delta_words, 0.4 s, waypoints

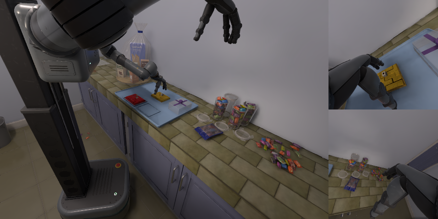R 169 53 547, 1 100 0, 98 -1 18, 96, tips 17 -11 123, 29 104 124, 6 105 125, -18 105 121. L 7 500 1048, -1 100 0, -59 0 -81, 96, tips 17 13 122, 29 -106 123, 6 -107 124, -13 -40 67. Base. Camera 1345, 4 54 84, 100 -8 0

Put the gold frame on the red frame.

R right 0t500500501i500500500m500499500r500500500 L right 4 down 12 away 24 cw 7t500500500i500500500m500500500r500500500 B500500500
